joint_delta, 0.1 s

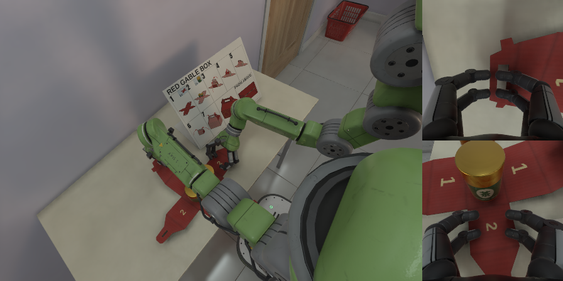R joints -6 -19 27 87 70 -102 46, 414 -4 16, 9 63 -77, 99 -14 0, 40, tips 19 -28 131, 18 28 131, -18 29 131, -18 -28 131. L joints -10 4 46 46 25 -94 39, 623 113 50, 30 0 -95, -95 0 -30, 6, tips 19 11 127, 18 -11 128, -18 -11 128, -18 13 130. Torso joints 753. Base. Camera 162 263 791, 37 -37 -85, -81 -57 -10

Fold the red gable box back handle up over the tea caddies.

R500500499499500502498499t500501500i500500500m500501500r500501500 L500492525503517463514503t500504502i500498501m500498501r500499499 B500500500
